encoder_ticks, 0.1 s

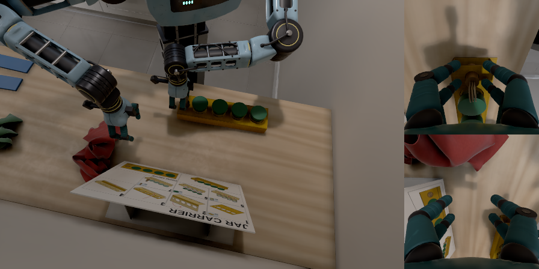R joints 77 94 -92 133 -99 75 70, 334 -328 989, 3 6 -100, -87 50 0, 62, tips 18 -39 131, 19 39 131, -19 39 131, -19 -39 131. L joints 67 -9 -98 93 68 -89 74, 264 -133 930, -1 2 -100, -87 50 2, 35, tips 18 26 131, 19 -25 131, -19 -26 131, -19 26 131. Torso joints 792. Base. Camera 691 -239 1648, -35 17 -92, 35 94 4
2921,3113,1001,3564,925,2897,2846,62,18,-39,131,19,39,131,-19,39,131,-19,-39,131,2814,1944,937,3110,2822,1039,2894,35,18,26,131,19,-25,131,-19,-26,131,-19,26,131,792,0,0,2048

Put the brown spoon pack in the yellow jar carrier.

2921,3113,1001,3564,925,2896,2846,62,18,-39,131,19,39,131,-19,39,131,-19,-40,131,2849,1944,992,3146,2861,984,2910,35,18,26,131,19,-26,131,-19,-26,131,-19,25,131,792,0,0,2048
